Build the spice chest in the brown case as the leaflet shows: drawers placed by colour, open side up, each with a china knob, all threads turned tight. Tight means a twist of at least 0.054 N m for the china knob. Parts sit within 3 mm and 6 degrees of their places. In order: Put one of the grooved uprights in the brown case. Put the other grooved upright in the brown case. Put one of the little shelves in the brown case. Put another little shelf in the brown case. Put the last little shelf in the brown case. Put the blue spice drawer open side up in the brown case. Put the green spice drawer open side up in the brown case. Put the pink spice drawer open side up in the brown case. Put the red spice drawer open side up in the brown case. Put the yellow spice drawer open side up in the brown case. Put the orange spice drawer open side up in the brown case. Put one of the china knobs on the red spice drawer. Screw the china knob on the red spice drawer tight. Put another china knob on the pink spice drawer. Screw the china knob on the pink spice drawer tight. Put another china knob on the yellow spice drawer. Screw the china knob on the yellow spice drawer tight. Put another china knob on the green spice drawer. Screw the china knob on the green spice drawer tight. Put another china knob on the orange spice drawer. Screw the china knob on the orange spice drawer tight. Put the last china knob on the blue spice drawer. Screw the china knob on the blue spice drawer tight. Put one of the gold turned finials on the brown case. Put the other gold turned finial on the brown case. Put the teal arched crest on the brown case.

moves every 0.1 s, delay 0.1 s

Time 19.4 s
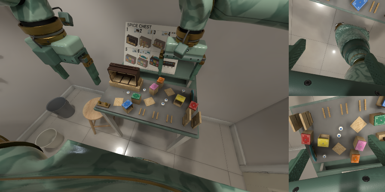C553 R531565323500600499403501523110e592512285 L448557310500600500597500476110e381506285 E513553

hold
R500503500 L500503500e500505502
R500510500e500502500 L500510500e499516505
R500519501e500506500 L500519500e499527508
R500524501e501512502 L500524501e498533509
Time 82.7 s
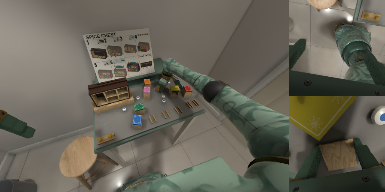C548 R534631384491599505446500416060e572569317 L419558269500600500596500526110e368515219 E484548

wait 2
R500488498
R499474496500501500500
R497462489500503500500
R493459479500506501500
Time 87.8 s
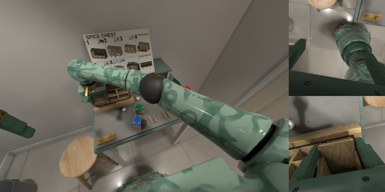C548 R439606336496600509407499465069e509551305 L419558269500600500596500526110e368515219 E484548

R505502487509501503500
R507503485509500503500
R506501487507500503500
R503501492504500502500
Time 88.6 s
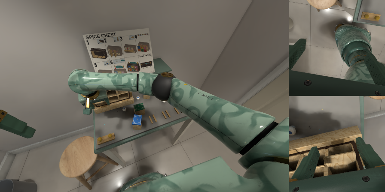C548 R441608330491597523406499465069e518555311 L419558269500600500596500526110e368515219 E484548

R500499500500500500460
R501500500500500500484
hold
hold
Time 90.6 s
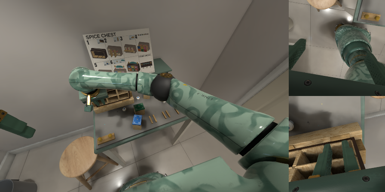C548 R441607331490597522408499462020e518555310 L419558269500600500596500526110e368515219 E484548

R543498480499477500540
R553498482499471500535
R557497483500469501500
R557497484500468501500e566514507
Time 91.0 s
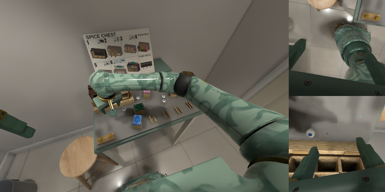C548 R460607323482597517427499432070e538559319 L419558269500600500596500526110e368515219 E484548

R556498484501468502500
R555498484502469502500
R552499484502471503500
R545499485502475503500
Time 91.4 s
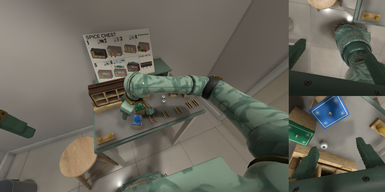C548 R483605316472595510464499407070e566565320 L419559269500600500596500526110e368515219 E484548

R535499488502481502500
R525499491501487502500
R513500494500493501500
R505500497
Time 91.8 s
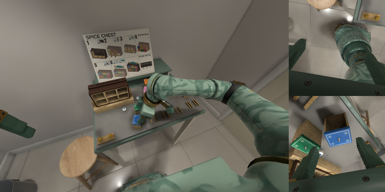C548 R496605312466594504488500401070e585567314 L419559269500600500596500526110e368515219 E484548

hold
hold
R497511500
R493521500
R492522500e492518495
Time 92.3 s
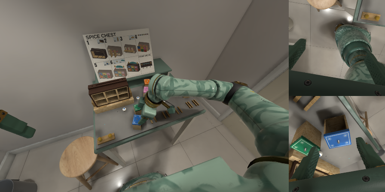C548 R496606311466594504489500401070e586568314 L419559269500600500596500526110e368515219 E484548

R493519500500500500500e493516495
R495517500
R496515500
R497508500500500500500
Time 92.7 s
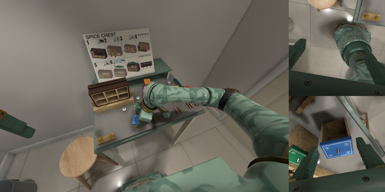C548 R493615311466594503489500401070e583574311 L419558268500600500596500526110e368515219 E484548

hold
R500500499
R500500499500500500460
R500500499500500500460
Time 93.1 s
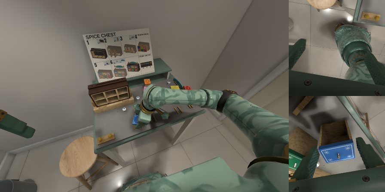C548 R492618312466594503490500401070e583576311 L419558269500600500596500526110e368515219 E484548

R500499500500500500460
R500499500500500500490
R500499500500500500490
R500500500500500500490
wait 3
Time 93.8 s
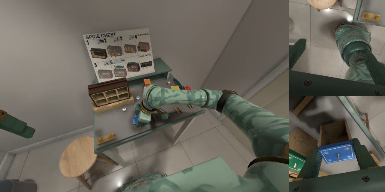C548 R492618312466594503490499401055e583576311 L419558269500600500596500526110e368515219 E484548

hold
R498491498501498500500
R495484497502494500500
R488483496505486499500
R482487496509479499500
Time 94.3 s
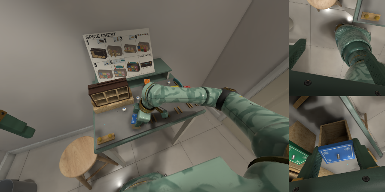C548 R491614311466594503496502400055e581574312 L419558269500600500596500526110e368515219 E484548

R477489496515476499500
R476490497520475500500
R476490499523475500500
R476491501524477498500
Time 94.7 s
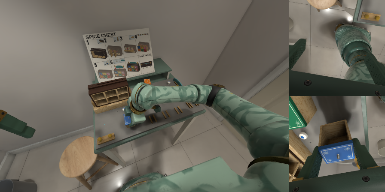C548 R481609310465593513531525408055e572572316 L419558269500600500596500526110e368515219 E484548

R477491502525479497500e472501502
R478492503525479496500
R478493503525480494500
R479492504526481492500
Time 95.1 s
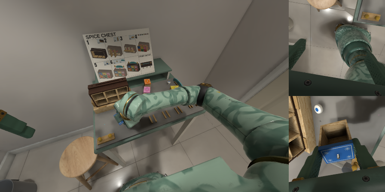C548 R471606311462586534559551437055e560572317 L419558268500600500596500526110e368515219 E484548

R479492505526482491500
R479493505526483490500
R479493506526484489500
R479493506527485488500
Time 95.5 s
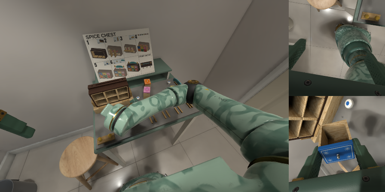C548 R462603313462574555579558477055e548569318 L419558269500600500596500526110e368515219 E484548

R479493507527487486500
R479493508527488484500
R479493509526489483500
R480494509525490483500
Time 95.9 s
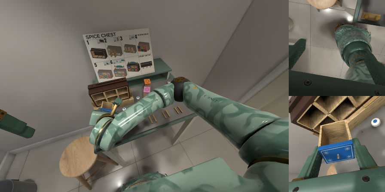C548 R453601317463556574590540514055e535564316 L419558269500600500596500526110e368515219 E484548

R481495509523492483500
R484495510521494484500
R488497509516496487500
R492498507511497490500
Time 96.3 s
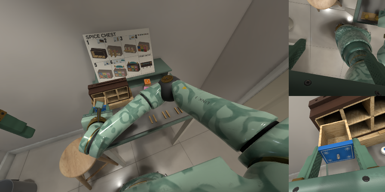C548 R446599321466540585594512532055e523559313 L419558269500600500596500526110e368515219 E484548

hold
hold
R500499500500500500500
R500499500
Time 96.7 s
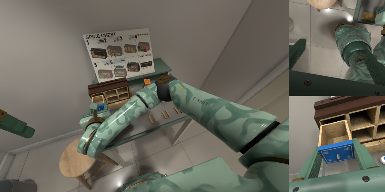C548 R444599323467535588594501535055e520557311 L419558269500600500596500526110e368515219 E484548

R500499500
R499499505
R497499510501500500500
R496499511
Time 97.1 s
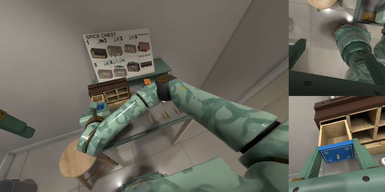C548 R443599324467534588594500535055e520557312 L419558269500600500596500526110e368515219 E484548

R496500509
hold
R500499501
hold
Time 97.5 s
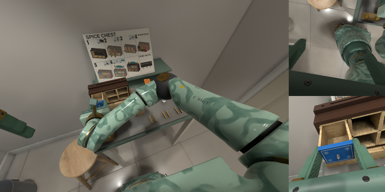C548 R442599327467534588594500535055e520555312 L419558269500600500596500526110e368515219 E484548

hold
hold
hold
R501500500
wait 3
R497499509
R493499519
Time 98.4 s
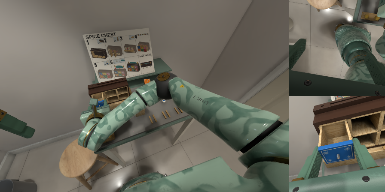C548 R442599328467534588594500535055e520555312 L419558269500600500596500526110e368515219 E484548

R492499523e498488501
R492500520
R495499512
R499499504500499500510
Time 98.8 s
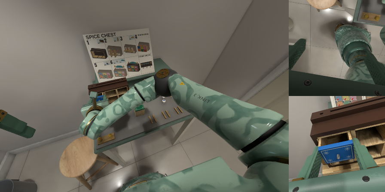C548 R439599337467534588594500535055e519552312 L419558269500600500596500526110e368515219 E484548

R500499500500499500509
hold
hold
R501500497
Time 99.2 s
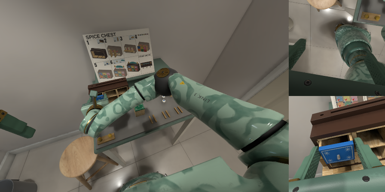C548 R438599338467534588593500536064e519551312 L419558269500600500596500526110e368515219 E484548

R505503488
R508505481
R506503485
hold
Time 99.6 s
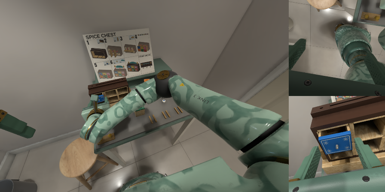C548 R440600332466534588593500536064e519553312 L419558269500600500596500526110e368515219 E484548

hold
hold
R500500499499500500462
hold
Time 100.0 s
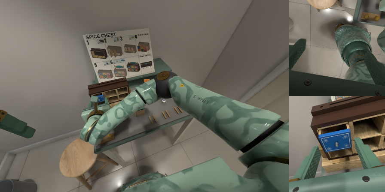C548 R440600332467534588593500536059e520554312 L419558269500600500596500526110e368515219 E484548

hold
hold
R499499505
R496499514
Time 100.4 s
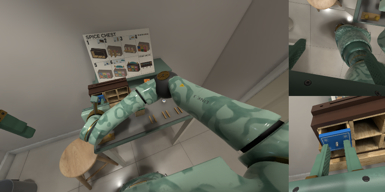C548 R440600332466535588593500536026e520554312 L419558269500600500596500526110e368515219 E484548

R494500517
R495500513
R497499507
hold
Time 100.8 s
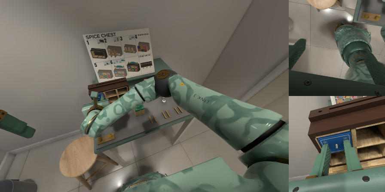C548 R438601338467535588593500535026e519552312 L419558269500600500596500526110e368515219 E484548

hold
hold
R505500489499500499500e500499501
R512500479497500498500e504500503
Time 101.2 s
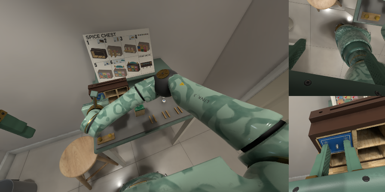C548 R438600338467535588593500535026e519552312 L419558269500600500596500526110e368515219 E484548

R519501482489500496500
R526502492481501494540
R533503500474501491540
R539503504469501489539
